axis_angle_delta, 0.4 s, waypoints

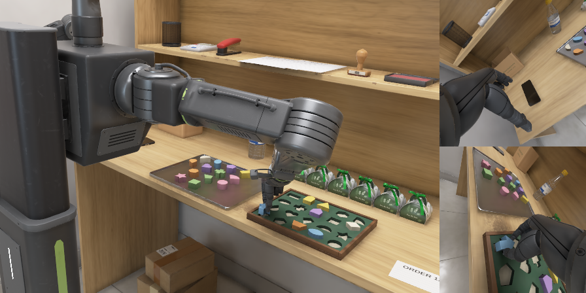R 395 -278 43, 0 2 -100, 68 74 2, 9, tips 13 24 104, 13 55 105, 5 37 55, -9 35 49, -18 35 45. L 361 413 282, 0 0 -100, -100 0 0, 81, tips 13 10 103, 18 -89 104, 3 -90 105, -11 -90 102, -24 -88 86. Base. Camera -454 -818 552, 72 61 -33, 66 -75 5

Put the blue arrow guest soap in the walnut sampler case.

right position: 0.0 0.0 -1.2; rotation: 0.15 -0.13 -0.98 0.2; gripper: 0.0; thumb: 0.1 0.8 -0.2; index: 0.1 -0.7 -0.2; middle: 0.0 0.0 0.0; ring: 0.0 0.0 0.0; little: 0.0 0.0 0.0
left position: 0.0 0.0 0.0; rotation: -0.98 0.19 0.01 0.1
base: 0.0 0.0 0.0
